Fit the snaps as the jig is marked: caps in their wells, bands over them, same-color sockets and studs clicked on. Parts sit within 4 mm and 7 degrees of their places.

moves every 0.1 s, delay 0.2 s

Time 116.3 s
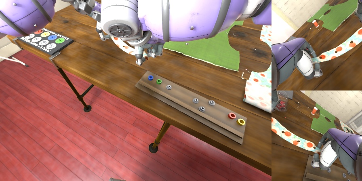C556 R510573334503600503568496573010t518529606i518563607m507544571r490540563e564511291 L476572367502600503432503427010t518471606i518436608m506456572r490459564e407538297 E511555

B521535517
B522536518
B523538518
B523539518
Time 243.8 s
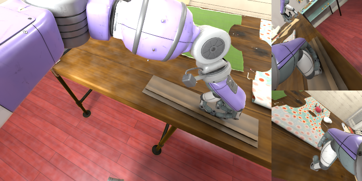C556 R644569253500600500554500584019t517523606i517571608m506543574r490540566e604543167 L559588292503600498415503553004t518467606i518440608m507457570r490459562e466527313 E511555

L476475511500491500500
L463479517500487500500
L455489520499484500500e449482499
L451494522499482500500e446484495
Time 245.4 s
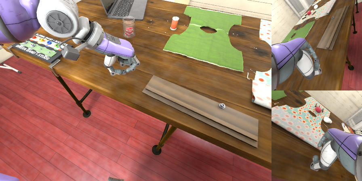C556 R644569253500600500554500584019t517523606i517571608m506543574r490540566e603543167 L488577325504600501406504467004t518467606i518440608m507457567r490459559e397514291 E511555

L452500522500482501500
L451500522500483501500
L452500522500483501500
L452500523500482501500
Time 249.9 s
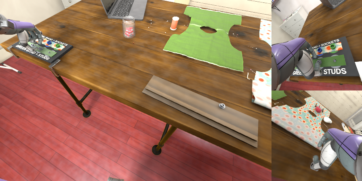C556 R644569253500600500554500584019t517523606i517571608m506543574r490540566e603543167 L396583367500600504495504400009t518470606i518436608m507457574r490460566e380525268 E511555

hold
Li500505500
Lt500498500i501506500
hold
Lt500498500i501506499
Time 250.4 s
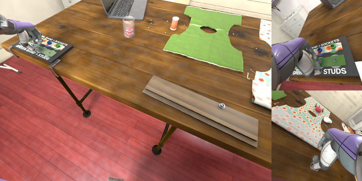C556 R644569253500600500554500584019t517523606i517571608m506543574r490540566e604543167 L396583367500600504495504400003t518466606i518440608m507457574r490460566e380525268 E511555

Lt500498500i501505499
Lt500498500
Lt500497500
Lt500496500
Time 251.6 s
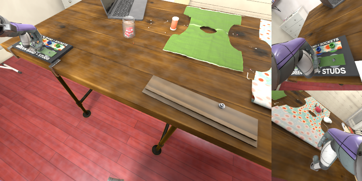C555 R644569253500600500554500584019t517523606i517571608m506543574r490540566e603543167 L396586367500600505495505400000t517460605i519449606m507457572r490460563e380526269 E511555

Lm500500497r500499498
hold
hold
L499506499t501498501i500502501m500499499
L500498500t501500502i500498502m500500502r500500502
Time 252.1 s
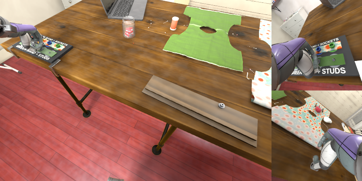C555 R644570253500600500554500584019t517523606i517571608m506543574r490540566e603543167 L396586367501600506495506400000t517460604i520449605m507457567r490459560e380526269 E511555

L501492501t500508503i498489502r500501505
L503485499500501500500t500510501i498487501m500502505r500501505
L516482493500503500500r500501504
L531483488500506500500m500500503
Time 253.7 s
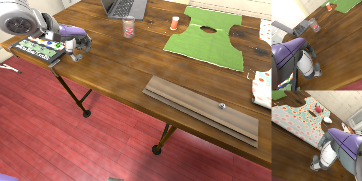C556 R644569253500600500554500584019t517523606i517571608m506543574r490540566e604543167 L452577345501600504459504409009t517470606i518435608m506456574r490460566e383521274 E511555

L550500481499510499500
L550500480500510499500e526488528
L551501480500510500500e530488530
L550500481500509500500e534492530
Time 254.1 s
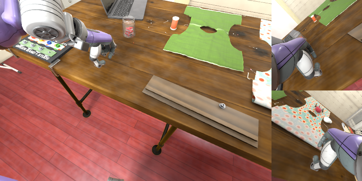C556 R644569253501600500554500584019t517523606i517571608m506543574r490540566e604543167 L477576335502600503445503417009t517470606i518435608m506456574r490460566e391517285 E511555

L550500481500509500500e537494529
L551500480500510499500e540495527
L550500480500510499500e542496524
L549500480500510500500e542495521
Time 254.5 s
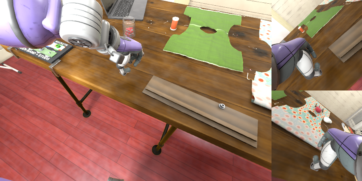C556 R644570253501600500554500584019t517523606i517571608m506543574r490540566e604543167 L500577327501600503433503426009t517470606i518435608m506456574r490460566e406514299 E511555

L551500480500510500500e547497520
L550499481500509499500e546498516
L550500481500509499500e548497512
L551501480500510500500
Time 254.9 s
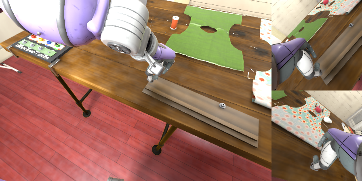C556 R644569253501600500554500584019t517523606i517571608m506543574r490540566e603543167 L521577318502600503423503436009t517470606i518435608m506456574r490460566e426511309 E511555

L551499480500510500500
L550499480500510499500
L551502480500510499500e549504500
L550505481500510500500e547503497
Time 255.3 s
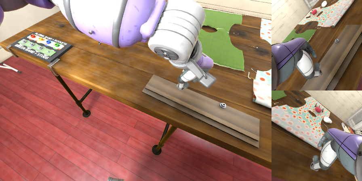C556 R644568252501600500554500584019t517523606i517571608m506543574r490540566e604543167 L543576309502600502415503448009t517470606i518435608m506456574r490460566e447510313 E511555

L544510483500508499500e543508495
L537516485500507499500
L523517492500505499500
L509516497
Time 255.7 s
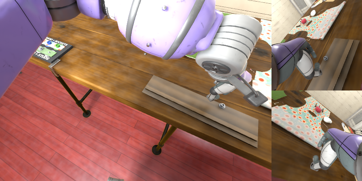C556 R644569253500600500554500584019t517523606i517571608m506543574r490540566e603543167 L564580301502600501408503460010t517470606i518435608m506456574r490460566e468513312 E511555

L501509500
hold
hold
L500500500
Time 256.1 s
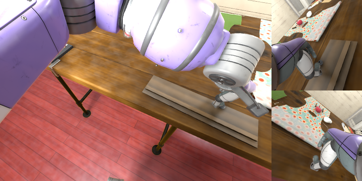C556 R644569253500600500554500584019t517523606i517571608m506543574r490540566e604543167 L568585300503600501407503463010t517470606i518435608m506456574r490460566e474518311 E511555

hold
L500502498
L499504496
L499507496
L499508499
L500507500
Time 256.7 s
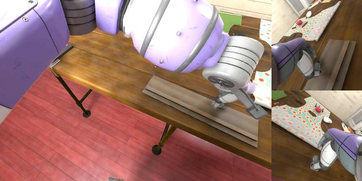C556 R644569253500600500554500584019t517523606i517571608m506543574r490540566e603543167 L568586299503600501407503463010t517470606i518435608m506456574r490460566e474519311 E511555

L500505501
L500503500
hold
hold
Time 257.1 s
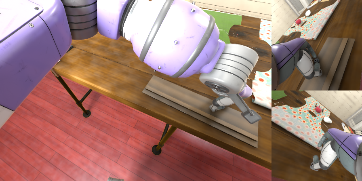C556 R644569253500600500554500584019t517523606i517571608m506543574r490540566e603543167 L568589299503600501407503463010t517470606i518435608m506456574r490460566e474521311 E511555

Lt500495500i500505500
hold
Li500505500
Lt501500500i500501500
Lt501500499i501503498m500500499r500500499
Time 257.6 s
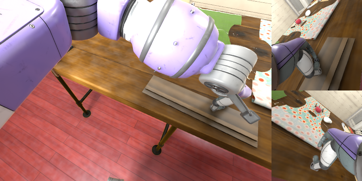C556 R644569253500600500554500584019t517523606i517571608m506543574r490540566e604543167 L568589299503600501407503463005t517467606i518438608m506456574r490460566e474521311 E511555

Lm500500497r500500497
L500500500t500498499i501504499
L500498500m500500497r500500497
L500494500m500500497r500500497
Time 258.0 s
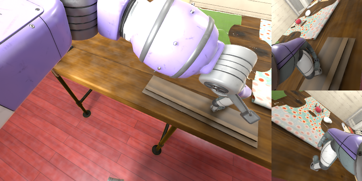C556 R644569253500600500554500584019t517523606i517571608m506543574r490540566e603543167 L568589299503600501407503463005t518468606i518439607m506456572r490460564e474521311 E511555

L500488500t500497499i500503499m500500497e499487499
L493481503500498500500i500504498m500500497r500499498e493482500
L481475508500496500500
L467476513500494500500
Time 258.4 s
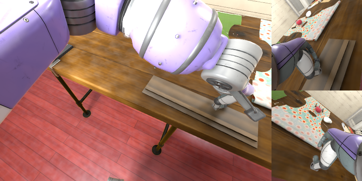C556 R644569253500600500554500584019t517523606i517571608m506543574r490540566e603543167 L568585299503600501407503463004t518467606i518440608m506456569r490460561e474519311 E511555

L456484517500492501500
L450492519500490501500t500496498m500500499r500499499e454490503
L450498519500490500500e451495501
L448500520500490500500e450499498
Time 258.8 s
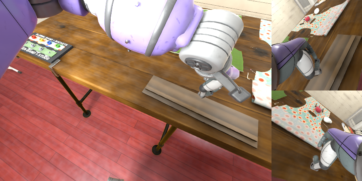C556 R644569253500600500554500584019t517523606i517571608m506543574r490540566e604543167 L552577305503600502412503453004t518468607i518440608m506456567r490459560e461512313 E511555

L449500520500490501500e451500495
L450500520500490501500e453498491
L449501520500490501500
L450500519500490501500
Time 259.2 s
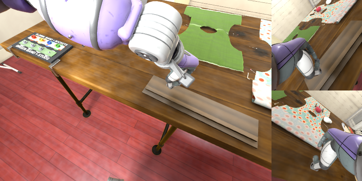C556 R644569253500600500554500584019t517523606i517571608m506543574r490540566e604543167 L533576312503600502419504442004t518468607i518440608m506456566r490458559e439511312 E511555

L448500521500489500500
L449500520499490500500e454503477
L450500520500490501500e457500475
L450500520500490501500e462504474
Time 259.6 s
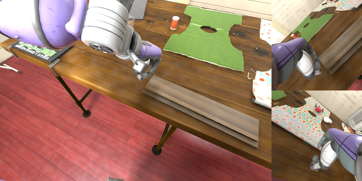C556 R644569252500600500554500584019t517523606i517571608m506543574r490540566e604543167 L510576321503600503429504430004t518467607i518440608m506456566r490458559e417512305 E511555

L449500520500490501500e461507471
L448501520500490500500e465508469
L450501519500490500500
L450499520500490501500
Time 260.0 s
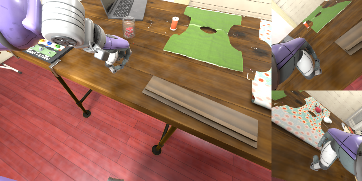C556 R644569253500600500554500584019t517523606i517571608m506543574r490540566e604543167 L485577331502600503442503419004t518467607i518440608m506456566r490458559e399514293 E511555

L449500520500490501500t499497499i501503499
L449500520500490500500m500500501r500500501
L449500520500489500500
L449500521500489501500
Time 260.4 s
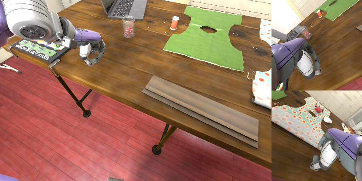C556 R644569253500600500554500584019t517523606i517571608m506543574r490540566e603543167 L463577339502600503454503411004t518467607i518440608m506456566r490458559e387519280 E511555

L450500520500490501500t500497498
L449500520500490501500
L448500520500490500500t500496498
L449501519500490500500i500504498m500500499r500500499
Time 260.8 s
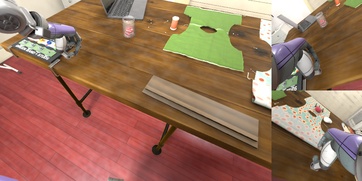C556 R644569253500600500554500584019t517523606i517571608m506543574r490540566e603543167 L443577347501600503467503406004t517467607i519440608m506456567r490458560e381523270 E511555

L449501520500490500500
L453503519501490501500
L459507517501491501500e499499499
L469509512500494501500e500498501
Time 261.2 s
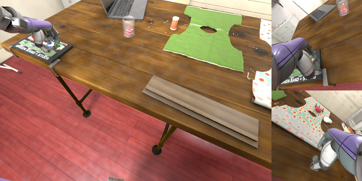C556 R644569253500600500554500584019t517523606i517571608m506543574r490540566e604543167 L418577357501600503483503401004t517467606i518440609m506456566r490458559e379525265 E511555

L482510507500497500500e500499502
L492509503e499501501
L498503501501499500500t500498499i500503498
Lm500500501r500500501
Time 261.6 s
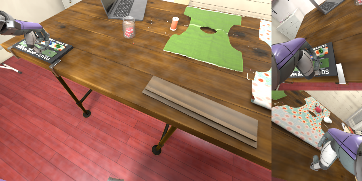C556 R644570253500600500554500584019t517523606i517571608m506543574r490540566e603543167 L407582361500600503491503400004t517467606i518440609m506456566r490458559e379526265 E511555

hold
hold
L502503500
L504506500
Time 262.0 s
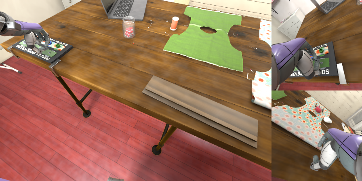C556 R644570253500600500554500584019t517523606i517571608m506543574r490540566e603543167 L407582361500600504492504400004t517467607i518440608m506456567r490458560e379526265 E511555

L503507500
L501507500
L500507500
L500506500
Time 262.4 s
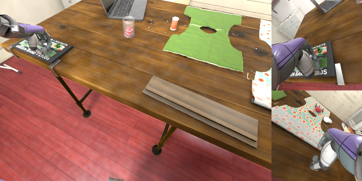C556 R644570253500600500554500584019t517523606i517571608m506543574r490540566e603543167 L408584361500600504492504400004t517467607i518440608m506456567r490458560e379526266 E511555

L500504500
L500503500i500502499m500500501
Lt500499500i500501500
Lt500501500i500499500m500500499
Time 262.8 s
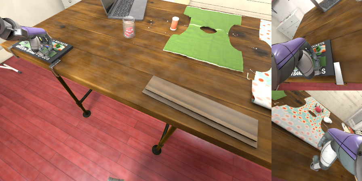C556 R644570253500600500554500584019t517523606i517571608m506543574r490540566e603543167 L408586361500600504492504400004t517467607i518440608m506456567r490458560e379526266 E511555

Lt500502500m500500499
Lt500503500i500497500
Lt500502500i499497500m500500504r500501503
Lm500500505r500501504
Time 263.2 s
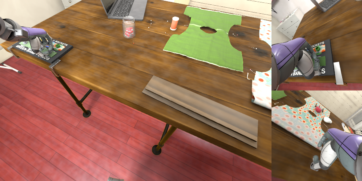C556 R644570253500600500554500584019t517523606i517571608m506543574r490540566e603543167 L408587361500600504492504400006t517468606i518439608m506456567r490458560e379526266 E511555

Lm500500506r500501504
L500499500i500500499m500500502r500501503
L500494499m500500502
L500490499m500500502
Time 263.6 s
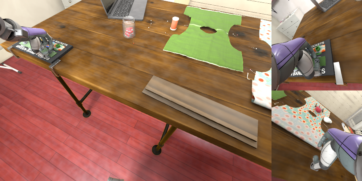C556 R644570253500600500554500584019t517523606i517571608m506543574r490540566e603543167 L408587361500600504492504400008t517470606i518436608m506457572r490459564e379526266 E511555

L500493499r500500501
L500498500
hold
hold
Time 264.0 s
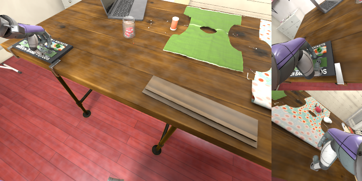C556 R644570253500600500554500584019t517523606i517571608m506543574r490540566e603543167 L408584361500600504492504400008t517470606i518436608m506457574r490460565e379526266 E511555

Lt500497500i500503500
Lt501495500i501505500
hold
Lt500497500i500505500
Li500505500
Lt500499500i501505500
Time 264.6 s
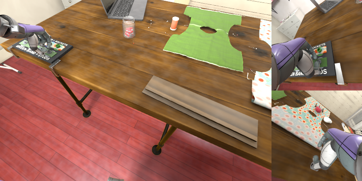C556 R644570253500600500554500584019t517523606i517571608m506543574r490540566e603543167 L408584361500600504492504400002t518465607i519441608m506457574r490460566e379526266 E511555

Lt500498500i501505500
Lt500497500i500505500
Lt500497500i500503500
Lt500496500
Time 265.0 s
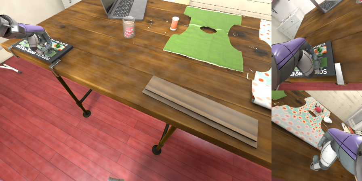C556 R644570253500600500554500584019t517523606i517571608m506543574r490540566e603543167 L408584361500600504492504400000t518463607i519447608m506457574r490460566e379526266 E511555

L500501500t500496500
L500503500t500500499i500501499
L500506500t500498498i500503498m500500499r500500499
L499508500i501504498m500500497r500500497
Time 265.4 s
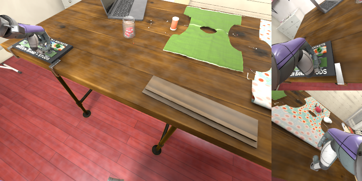C556 R644570253500600500554500584019t517523606i517571608m506543574r490540566e603543167 L408584361500600504492504400000t517460607i519448609m506457574r490460566e379526266 E511555

L499510499m500500497
L499512498t501497499i501504499m500500497r500500497
L499515498m500500497r500500497
L499515498i500503500m500500497
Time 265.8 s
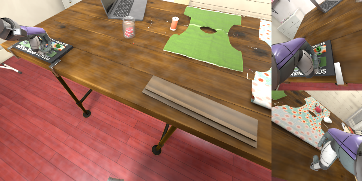C555 R644570253500600500554500584019t517523606i517571608m506543574r490540566e603543167 L407586362500600505492505400000t517461605i520449606m506457571r490460563e379526266 E511555

Lm500500497r500499498
Lm500499498
Lr500499499
L499513498r500499499
L499507499t501499501i500500501m500500501r500500501
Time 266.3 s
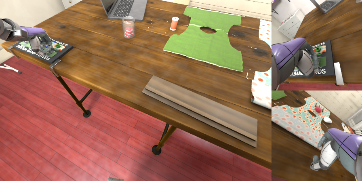C555 R644570253500600500554500584019t517523606i517571608m506543574r490540566e603543167 L407586362501600505492505400000t517461604i520450606m506456567r490459560e379527266 E511555

L500499501t500501502i499496502m500500502r500501504
L501493501t500508502i498488502m500502505r500501505
L500485501t500513502i498483501r500501505
L498473500t499517500i497481500m500501504
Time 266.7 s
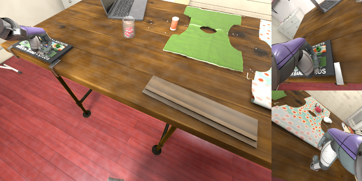C556 R644570253500600500554500584019t517523606i517571608m506543574r490540566e603543167 L408585361501600504492504400000t517461605i520449607m506456568r490459561e379526266 E511555

L496463500t498518502i497482502
L490462500t497515507i498483508m500499502
L484465501501500500500t498511507i499489508
L484476502
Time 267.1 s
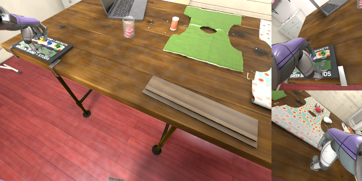C556 R644570253500600500554500584019t517523606i517571608m506543574r490540566e603543167 L407575362500600504492504400022t516479607i516427608m506458573r490460566e379525265 E511555

L488486501501500500500t500503503
L494494501
Lt501501501
L500500500
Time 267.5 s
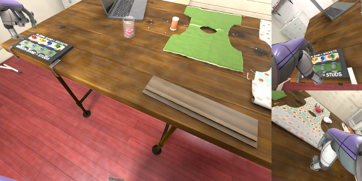C556 R644570253500600500554500584019t517523606i517571608m506543574r490540566e604543167 L401564362500600505492505400039t514490614i515415616m506457574r490460566e378524264 E511555

hold
hold
hold
hold
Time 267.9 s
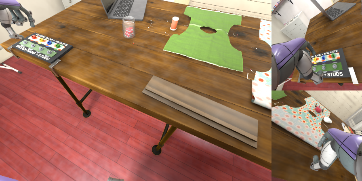C556 R644570253500600500554500584019t517523606i517571608m506543574r490540566e603543167 L400563362500600505492505400040t515491616i515416616m506457574r490460566e378524264 E511555

hold
hold
hold
hold
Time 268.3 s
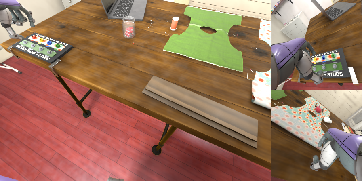C556 R644570253500600500554500584019t517523606i517571608m506543574r490540566e603543167 L400563362500600505492505400040t515491615i515416616m506457574r490460566e378524264 E511555

done
